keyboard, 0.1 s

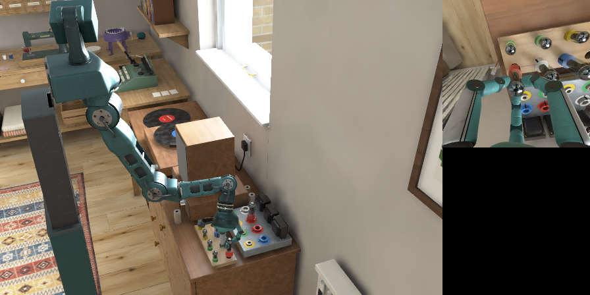R 0 1206 1286, 9 99 7, 33 -10 94, 24, tips 0 -21 152, 17 10 152, -18 10 152. Base. Camera 1295, -1 52 85, 100 2 0

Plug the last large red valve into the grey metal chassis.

> r2 x15
